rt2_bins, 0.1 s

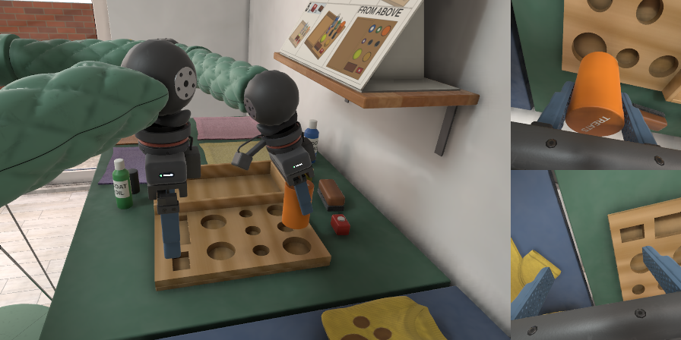R 587 -451 160, 0 0 -100, 0 100 0, 110. L 829 -358 119, 33 0 -94, 1 100 0, 53. Base. Camera 587 -893 460, 24 86 -44, 97 -25 4

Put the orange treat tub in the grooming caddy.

0 128 128 128 128 128 128 0 128 125 121 128 128 128 151 128 128 128
